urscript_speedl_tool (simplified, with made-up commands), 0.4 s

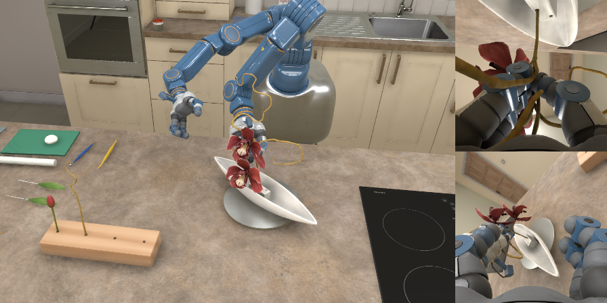R -115 678 1131, 29 18 -94, -57 82 -2, 70, tips 0 -47 116, 15 45 117, -15 45 117. L 80 713 1013, 20 48 -85, 97 4 25, 0, tips 0 11 115, 15 -7 119, -14 -10 120. Camera 871, 0 57 82, 100 -1 0

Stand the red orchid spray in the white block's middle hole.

right: speedl(in_tool([0.000, 0.000, 0.000, 0.00, 0.00, 0.00]), a=5)
right: rq_move(99)
right: set_thumb([0.000, 0.000, 0.000])
right: set_index([0.000, 0.000, 0.000])
right: set_middle([0.000, 0.000, 0.000])
left: speedl(in_tool([0.010, 0.000, 0.006, 0.00, -0.01, 0.00]), a=5)
left: rq_move(255)
left: set_thumb([0.000, 0.000, 0.000])
left: set_index([0.000, 0.000, 0.000])
left: set_middle([0.000, 0.000, 0.000])
